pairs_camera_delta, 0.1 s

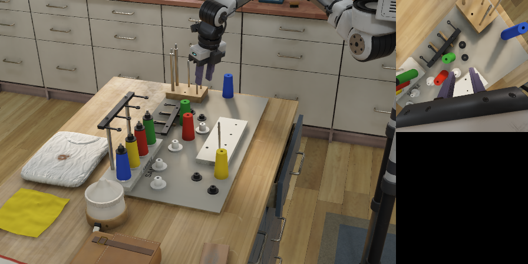R 18 -166 1664, -11 77 63, 73 -37 58, 33. Base. Camera 897, -1 -85 -52

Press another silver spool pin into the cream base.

position x=-9 y=-23 z=+48 rotation rx=+0.1 ry=+6.4 rz=+3.9 | base forward=+0 left=+0 turn_left=+0.0
